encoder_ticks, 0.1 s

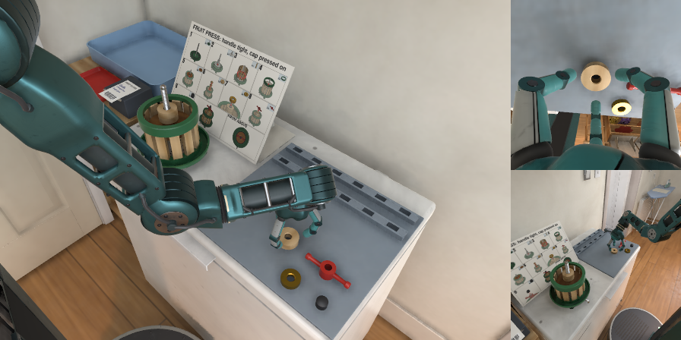R joints 21 19 72 40 -97 83, 472 -76 51, 0 1 -100, -20 -98 -1, 68, tips 0 -42 152, 36 21 152, -36 21 152. Torso joints 839. Base. Camera 88 -459 789, 42 57 -71, 81 -59 1
2289,2263,2868,2503,943,2997,68,0,-42,152,36,21,152,-36,21,152,839,0,0,2048

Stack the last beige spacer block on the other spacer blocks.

2288,2273,2806,2500,984,2964,67,0,-43,152,37,21,152,-36,21,152,839,0,0,2048
